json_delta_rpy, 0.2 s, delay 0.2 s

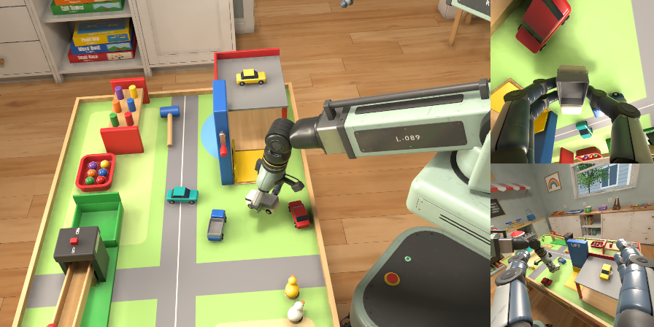R 602 -62 1045, 22 97 -13, 96 -24 -13, 126, tips 0 -75 146, 12 74 147, -12 74 147. L 484 330 687, 19 6 -98, -16 99 3, 34, tips 0 26 145, 12 -26 146, -12 -26 146. Camera -73 957 1681, 49 -50 -71, -74 -67 -4

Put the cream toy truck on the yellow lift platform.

{"left": {"position": {"x": 17.8, "y": -24.8, "z": 2.2}, "rotation": {"roll": 0.4, "pitch": -4.9, "yaw": 5.6}, "grip": 0.16}}
